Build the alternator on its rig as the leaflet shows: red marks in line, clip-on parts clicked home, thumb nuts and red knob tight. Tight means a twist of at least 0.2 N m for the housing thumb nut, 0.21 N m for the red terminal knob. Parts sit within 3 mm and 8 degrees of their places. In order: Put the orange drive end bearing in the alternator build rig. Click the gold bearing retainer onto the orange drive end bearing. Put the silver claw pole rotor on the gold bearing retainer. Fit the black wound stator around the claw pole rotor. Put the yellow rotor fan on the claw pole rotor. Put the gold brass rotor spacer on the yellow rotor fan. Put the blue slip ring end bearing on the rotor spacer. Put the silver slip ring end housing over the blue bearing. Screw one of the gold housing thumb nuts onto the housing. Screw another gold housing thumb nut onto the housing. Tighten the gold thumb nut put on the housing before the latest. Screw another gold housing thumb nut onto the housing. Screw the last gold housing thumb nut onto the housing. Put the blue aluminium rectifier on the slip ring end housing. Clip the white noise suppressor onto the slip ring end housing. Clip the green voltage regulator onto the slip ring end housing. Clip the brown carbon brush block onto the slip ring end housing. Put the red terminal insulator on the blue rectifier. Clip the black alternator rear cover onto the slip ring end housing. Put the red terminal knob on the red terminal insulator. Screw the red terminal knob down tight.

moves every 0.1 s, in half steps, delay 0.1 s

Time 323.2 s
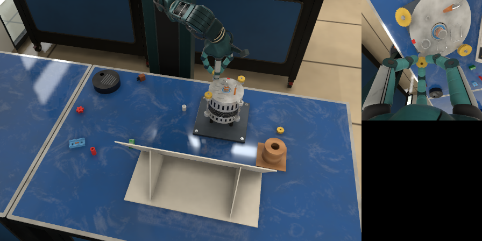C552 R529702461500600500411500454019t500482651i516509652m484509652e488661511

R500512500i483486489m517488490
R500512500i483486489m517488490
R500508500i483486489m517488490
Ri484486489m517488490
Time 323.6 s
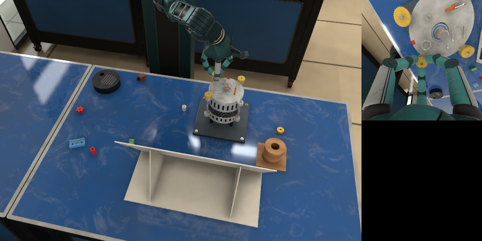C552 R529704461500600500411500454019t500482651i516509652m484509652e488661512

R500502500i484486490m517488490
Ri484486490m517488490
Ri483486489m517488490
Rt500513494i485486491m516489491
Rt500511495i487488492m513490493
R500502500500506500500t500510495i488489493m512491493
R498502499500542500500t500509496i489489494m510492495
R498502499500586500500i490490494m509493495
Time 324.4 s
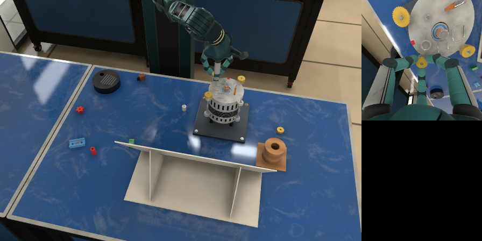C552 R529704461500600500409500458020t500482651i516509652m484509652e488661512

R500502500500610500500t500509496i491491494m509493495
R500502500500614500500i492491495m508493495
R500502500500614500500t500508496i492491495m508493495
R500502500498610499500t500507497i493493496m506495497
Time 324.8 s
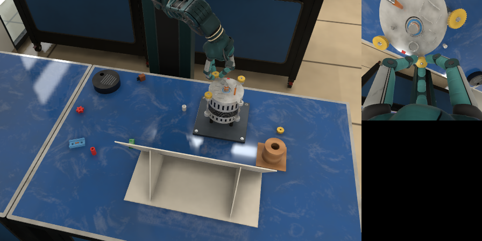C552 R529704461499600501403499524020t500482651i516509652m484509652e485665522

R500500500498574499500t500503499i497497499m503498499
R500500500497524501500t500499500i501500500m500500501
R500500500499464502500t500499500m499500500
R500500500500416500500t500498500i501501500m499501500
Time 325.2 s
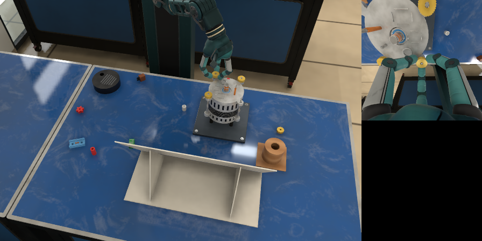C552 R529704461500600500425500567023t500480652i517510652m483510653e484667527

R498500499500392500500
R498500499501386498500t500499500m502499500
R501500498501384498500t500502500i497498499m504498499
R501498498501390498500t500505499i493496497m507496497
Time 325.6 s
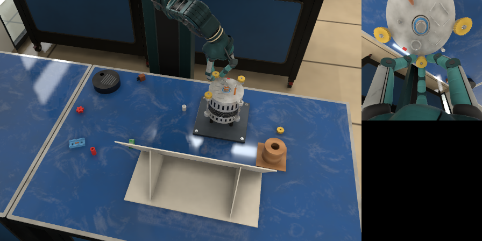C552 R528704461499600500400499506025t500478652i518510652m483510652e485665520

R501498498500428500500t500508497i489494495m511494494
R501498498500478500500
R500498500500538500500
R500498500500586500500
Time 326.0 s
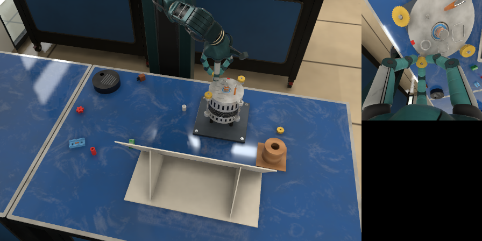C552 R528704461500600500410500456021t500481651i516509652m484509652e488661512

R500498500500610500500
R500500500500614500500
R500500500500614500500
R500498500498608499500t500505498i493496496m508496496
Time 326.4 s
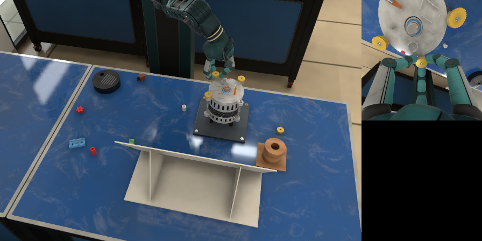C552 R528704461500600501406499535021t500481652i516509652m485509652e485665522

R501498498498570499500t500502499i497498499m503498499
R501498498498524499500t500499500i501500500m499500500
R500500500499464502500
R500500500501414503500t500498500i501500499m500500499
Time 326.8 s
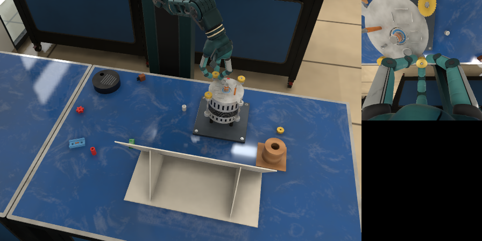C552 R529704461500600500426500567023t500480652i517510652m483510652e484667527

R498500499502390501500t500499500
R498500499501386498500
R500502500501386498500t500503499i495497499m505497498
R500500500501390498500t500507498i491495497m509495496
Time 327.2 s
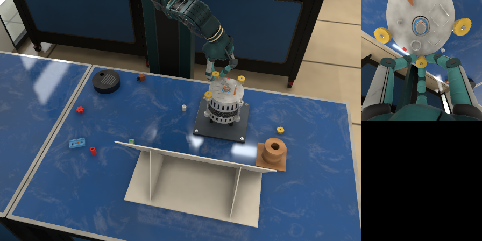C552 R528704461500600499400499496025t500478652i518510651m483510652e485665520

R502500501503426499500t500508497i490494496m511494495
R502500501503476499500
R500500500502536501500
R499500502500586500500
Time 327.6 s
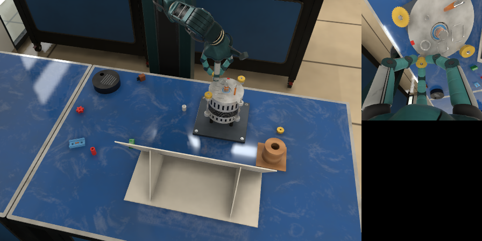C552 R528704461500600500409500458021t500481651i515509651m484509651e488661512

R501500503500610500500
R502500501500614500500
R500500500500614500500
R500500500498610499500
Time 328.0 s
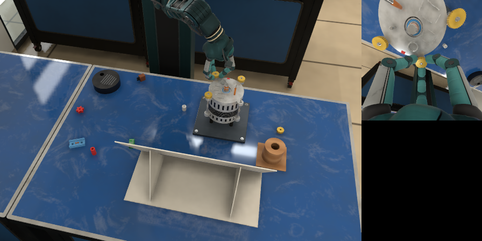C552 R528704461500600501403499524021t500480651i516509651m484509651e485665522

R502498501498572499500
R503498499498528499500
R501500498
hold
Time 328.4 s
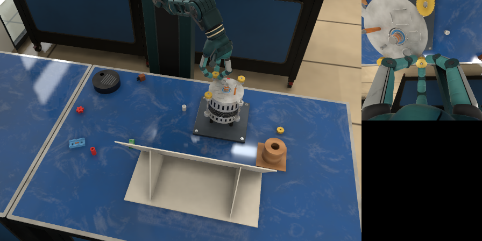C552 R528704461500600500429500570021t500481651i516509651m484509651e484667527

Rt500504498i493496496m508495496
Rt500502500i497498499m503498499
R501500498500494500500t500499500i501500500m499500500
R500500500502458501500t500499500
R500500500502414501500
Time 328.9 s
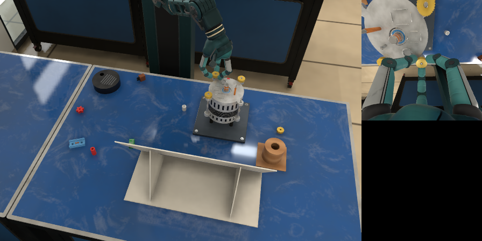C552 R528704461500600500428501569023t500480652i517510652m483510652e484667527

R500500500500390500500
R501500498500386500500t500499500
R500500500500386500500t500503499i495497498m504498498
R500500500501390498500t500506498i491495496m508495496
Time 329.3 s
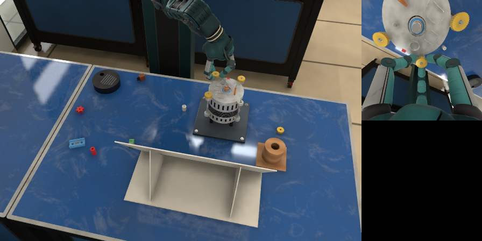C552 R528704461499600500400499506024t500479652i517510652m483510652e485665520

R500500500501428498500t500508497i490494495m510494495
R501500498503478499500m508495496
R500500500502538501500t500506498
R500500500499586502500
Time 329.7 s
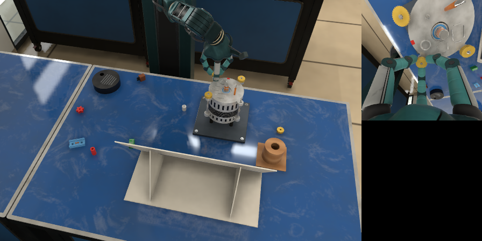C552 R528704461500600500410500456021t500481651i516509651m484509651e488661512

R500500500499608502500
R500500500500614500500
R500500500498614499500
R500500500498610499500t500505498i493496497m507496497
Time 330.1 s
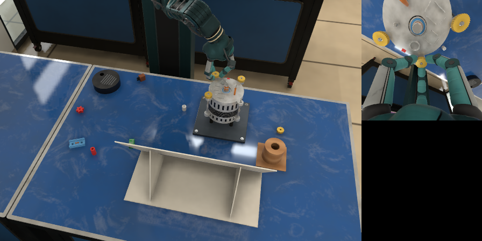C552 R528704461499600501403499524021t500480651i516509651m484509651e485665522

R500500500498572499500t500502499i497498499m503499499
R501500498498522499500t500499500i501500500m499500500
R500500500499462502500
R500500500501416503500
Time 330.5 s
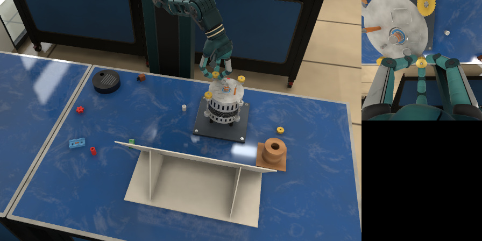C552 R529704461500600500428500569023t500480652i517510652m483510651e484667527

R501500498502392501500
R501500498501386498500t500499500i500500501m499501500
R500500500501384498500t500503499i496498498m503498499
R500500500501390498500t500506498i492495496m508495497
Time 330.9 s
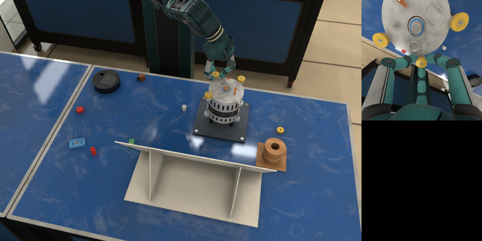C552 R529704461499600500400499506025t500479652i517510652m482510651e485665520

R500500500501428498500t500508497i490494495m510494496
R500498500503476499500
R500498500502536501500
R500500500499586502500
